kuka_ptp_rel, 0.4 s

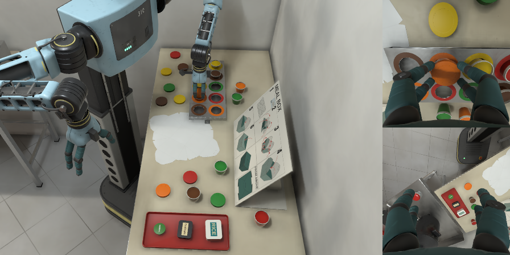R joints 85 114 -72 139 101 -97 -64, 269 -393 373, 0 0 -100, 0 100 0, 112, tips 19 -66 131, 19 66 131, -19 66 131, -19 -66 131. L joints 48 76 -110 130 34 -56 16, 213 270 56, 0 0 -100, -52 85 0, 40, tips 19 27 131, 19 -29 131, -19 -31 131, -19 30 131. Torso joints 896. Base. Camera 809 -693 1134, -36 54 -76, 83 56 0

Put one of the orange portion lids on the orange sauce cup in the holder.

L: PTP_REL {A1 -0.40, A2 -0.94, A3 -0.03, A4 -1.44, A5 -0.14, A6 0.70, A7 0.11}
L: GRIP(42.1)
L: SET_thumb({thumb_x 0.3, thumb_y 6.5, thumb_z 0.8})
L: SET_index({index_x 0.0, index_y -8.2, index_z 0.8})
L: SET_middle({middle_x 0.0, middle_y -9.2, middle_z 0.9})
L: SET_ring({ring_x 0.0, ring_y 8.3, ring_z 0.8})
